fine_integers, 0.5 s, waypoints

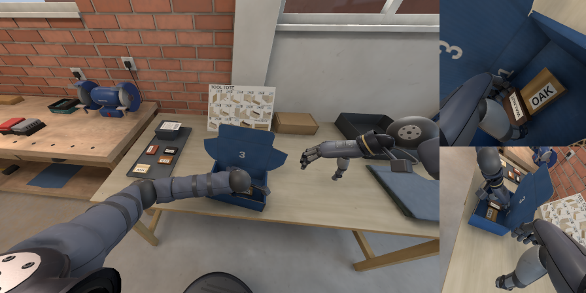R 498 -252 217, 0 0 -100, 33 95 0, 80, tips 15 -1 125, 21 94 126, 4 94 126, -13 95 122, -28 96 107. L 511 33 25, 1 24 -97, -100 7 0, 67, tips 15 -8 124, 22 -90 125, 4 -90 125, -13 -85 121, -27 -89 109. Base. Head 11 43. Camera 132 16 617, 72 15 -68, 20 -98 0
49765,-25229,21749,5192,30942,-30,7980,1511,-83,12463,2077,9408,12584,351,9385,12556,-1263,9496,12176,-2755,9575,10670,51144,3312,2459,-20149,21604,2514,6710,1522,-778,12434,2159,-8962,12524,443,-9015,12516,-1293,-8467,12139,-2739,-8856,10942,0,0,0,1999,7514

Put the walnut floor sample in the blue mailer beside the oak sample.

49744,-25216,21761,5189,30933,-27,7939,1517,-72,12466,2073,9428,12581,355,9405,12556,-1257,9444,12206,-2795,9528,10690,51196,3307,1993,-20155,21594,2484,7049,1543,-522,12445,2122,-9200,12553,442,-9228,12529,-1283,-8748,12140,-2739,-9056,10842,13,0,2,1995,7513
